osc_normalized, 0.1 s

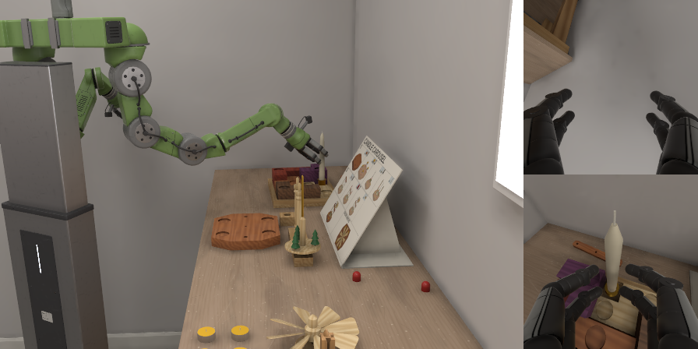R 595 -607 146, 57 -47 -67, -63 -78 2, 37, tips 18 -24 146, 18 29 146, -18 20 146, -18 -21 146. L 515 165 273, 76 -6 -65, 8 100 0, 112, tips 18 64 147, 18 -64 147, -18 -64 147, -18 64 146. Base. Camera -1238 -1343 638, 85 45 -27, 46 -89 -2

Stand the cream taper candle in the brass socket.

[-0.031, 0.029, 0.036, 0.000, 0.000, 0.000, -0.03, 0.000, -0.015, 0.000, 0.000, 0.007, 0.000, 0.000, 0.015, 0.001, 0.000, -0.015, 0.001, 0.000, 0.000, 0.000, 0.000, 0.000, 0.000, -0.78, 0.000, 0.000, 0.000, 0.000, 0.000, 0.000, 0.000, 0.000, 0.000, 0.000, 0.000, 0.000, 0.000, 0.000, 0.000]
